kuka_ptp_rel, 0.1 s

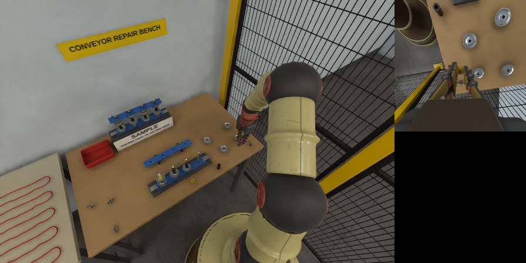R joints 26 19 35 89 0 36 -123, 538 -246 103, 0 0 -100, 99 13 0, 15. Torso joints 273. Base. Camera 49 165 938, 59 -19 -79, -30 -95 0

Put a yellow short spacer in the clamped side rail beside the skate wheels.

PTP_REL {A1 -1.87, A2 -1.74, A3 -0.05, A4 1.44, A5 0.36, A6 0.56, A7 0.47}
GRIP(8.6)
